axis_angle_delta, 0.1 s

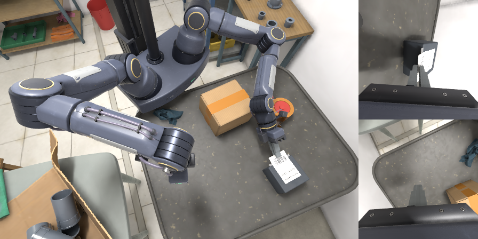R 468 -290 282, 0 0 -100, -76 64 0, 0. L 677 57 86, 78 -25 -57, 54 -17 82, 4. Base. Camera 557 -334 867, -33 24 -91, 68 73 -5

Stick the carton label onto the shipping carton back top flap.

right position: 0.0 0.0 0.0; rotation: -0.12 -0.99 -0.06 0.1
left position: 0.2 0.0 0.3; rotation: -0.02 -0.87 0.50 0.1; gripper: 0.0
base: 0.0 0.0 0.0
